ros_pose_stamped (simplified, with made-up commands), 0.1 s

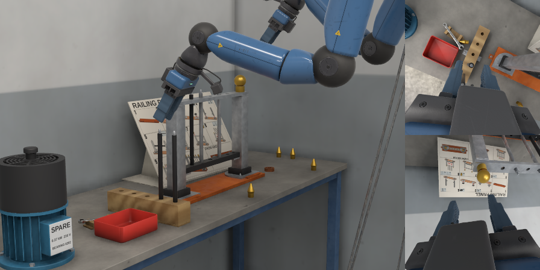R 613 -218 443, 55 19 -81, -32 95 0, 56. L 566 338 279, 48 14 -86, 27 -96 0, 36. Base. Camera -434 1479 483, 60 -78 -17, -79 -61 -1
right_pose: {position: {x: 0.6131, y: -0.2184, z: 0.4425}, orientation: {x: -0.156, y: 0.940, z: 0.050, w: 0.300}}
right_gripper: {position: 0.0557}
left_pose: {position: {x: 0.5659, y: 0.3377, z: 0.2785}, orientation: {x: -0.956, y: -0.133, z: -0.258, w: 0.036}}
left_gripper: {position: 0.0362}
base: {forward: 0.0000, left: 0.0000, turn_left: 0.000}

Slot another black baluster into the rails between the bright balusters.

right_pose: {position: {x: 0.6130, y: -0.2185, z: 0.4424}, orientation: {x: -0.156, y: 0.940, z: 0.050, w: 0.300}}
left_pose: {position: {x: 0.5674, y: 0.3381, z: 0.2740}, orientation: {x: -0.956, y: -0.133, z: -0.258, w: 0.036}}
base: {forward: 0.0000, left: -0.0001, turn_left: 0.000}
